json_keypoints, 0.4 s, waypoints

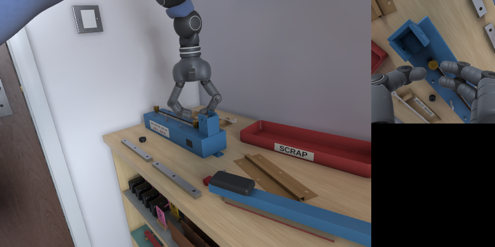R 716 -19 96, 0 0 -100, -73 69 0, 22, tips 0 -23 158, 15 22 161, -15 22 160. Camera 263 -570 339, 56 75 -35, 77 -62 -10
{"arm": {"points": [716.5, -19.5, 216.5, 731.7, -33.7, 96.4, 700.9, -4.6, 96.5], "thumb": [0.0, -23.2, 158.4], "index": [15.2, 21.7, 160.5], "middle": [-15.2, 21.6, 160.1]}}

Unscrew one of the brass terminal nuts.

{"arm": {"points": [717.1, -20.0, 195.4, 731.7, -33.7, 75.3, 702.1, -5.8, 75.5], "thumb": [0.0, -20.8, 158.5], "index": [15.2, 19.2, 160.5], "middle": [-15.2, 19.7, 160.1]}}
